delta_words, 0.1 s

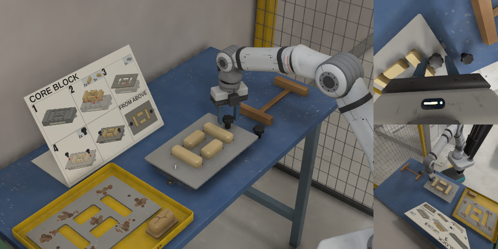R 129 1039 1436, 0 100 0, 94 0 34, 46. Base. Camera 1124, 0 59 80, 100 1 0

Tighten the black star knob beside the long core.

R right 0 close 40 B500500500
